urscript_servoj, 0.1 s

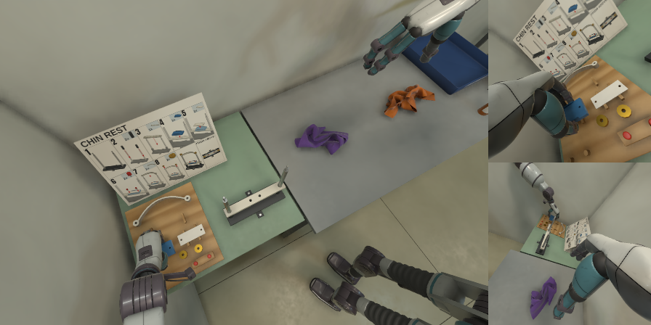R joints 86 82 -46 126 106 -72 -9, 514 -308 435, -1 0 -100, 59 81 0, 119, tips 21 -14 152, 30 130 154, 6 130 155. L joints 82 69 -83 96 60 -38 16, 730 444 74, 5 14 -99, -93 36 0, 41, tips 22 -26 153, 33 -88 155, 9 -88 154. Torso joints 506. Base. Camera 501 276 837, 28 -29 -91, -75 -66 -2
servoj([1.4985, 1.4345, -0.8096, 2.2071, 1.8478, -1.2528, -0.1594]) # right
rq_move(0) # right
set_thumb([0.021, -0.014, 0.152]) # right
set_index([0.030, 0.130, 0.154]) # right
set_middle([0.006, 0.130, 0.155]) # right
servoj([1.4347, 1.2013, -1.4560, 1.6780, 1.0406, -0.6558, 0.2711]) # left
rq_move(167) # left
set_thumb([0.022, -0.026, 0.153]) # left
set_index([0.033, -0.088, 0.155]) # left
set_middle([0.009, -0.088, 0.154]) # left
set_torso([0.506])
set_base([0.000, 0.000, 0.0000])

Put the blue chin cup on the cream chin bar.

servoj([1.4990, 1.4339, -0.8095, 2.2071, 1.8469, -1.2534, -0.1589]) # right
servoj([1.4128, 1.2450, -1.4342, 1.8333, 0.9212, -0.7299, 0.4233]) # left
rq_move(199) # left
set_thumb([0.023, -0.041, 0.151]) # left
set_index([0.033, -0.080, 0.154]) # left
set_middle([0.009, -0.081, 0.152]) # left
set_base([0.000, 0.000, -0.0001])
